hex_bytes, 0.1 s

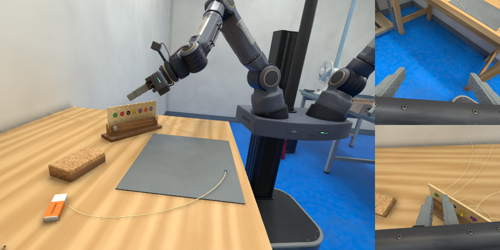R -164 132 666, -82 57 -1, -2 0 100, 15. L 650 139 628, -69 60 -39, -55 -10 83, 110. Camera 1077, 2 31 95, 100 -7 0

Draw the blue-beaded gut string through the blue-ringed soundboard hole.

7906EB7B38578057CEDD1800800800800800800000
